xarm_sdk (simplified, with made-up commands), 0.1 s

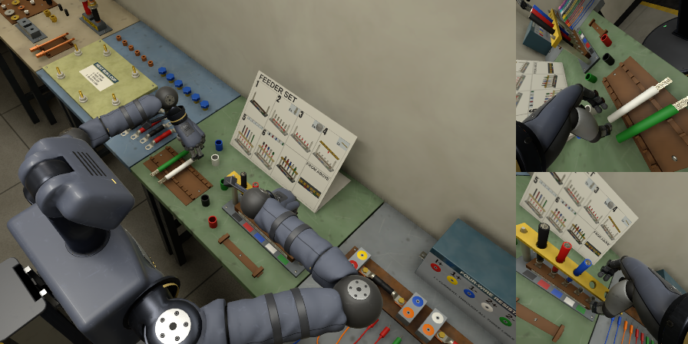R 481 -80 1002, 0 0 -100, 100 9 0, 50, tips 15 14 124, 24 79 125, 7 79 125, -10 40 66, -21 39 59. L 508 359 866, 10 14 -98, 0 99 14, 29, tips 15 -25 124, 23 -69 125, 7 -68 125, -10 -40 66, -21 -40 59. Base. Camera 11 -491 2027, 42 43 -80, 72 -69 0
right.set_servo_cartesian([480.9, -80.4, 1002.1, -179.9, 0.1, 95.3])
right.set_gripper_position(442)
right.move_thumb(14.9, 14.2, 124.5)
right.move_index(23.8, 79.4, 125.3)
right.move_middle(6.7, 79.0, 125.1)
right.move_ring(-9.6, 40.1, 65.7)
right.move_little(-20.9, 39.3, 59.2)
left.set_servo_cartesian([507.7, 359.1, 866.2, 171.7, 5.9, 179.1])
left.set_gripper_position(254)
left.move_thumb(14.8, -24.7, 124.3)
left.move_index(23.4, -68.5, 125.2)
left.move_middle(6.7, -68.4, 125.2)
left.move_ring(-10.2, -40.4, 66.1)
left.move_little(-21.2, -39.5, 59.4)
base.move(0.0, 0.0, 0.0)

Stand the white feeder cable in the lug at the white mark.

right.set_servo_cartesian([481.0, -80.7, 1001.8, -179.9, 0.1, 95.3])
right.set_gripper_position(441)
right.move_thumb(14.9, 14.4, 124.5)
right.move_index(23.8, 79.8, 125.3)
right.move_middle(6.7, 79.1, 125.1)
right.move_ring(-9.7, 40.3, 65.5)
right.move_little(-21.4, 39.2, 58.6)
left.set_servo_cartesian([507.9, 359.2, 861.0, 171.7, 5.9, 179.0])
left.move_thumb(14.9, -24.6, 124.3)
left.move_index(23.4, -68.6, 125.2)
left.move_ring(-10.3, -40.0, 65.6)
left.move_little(-20.9, -39.6, 59.5)
base.move(0.2, 0.0, 0.0)
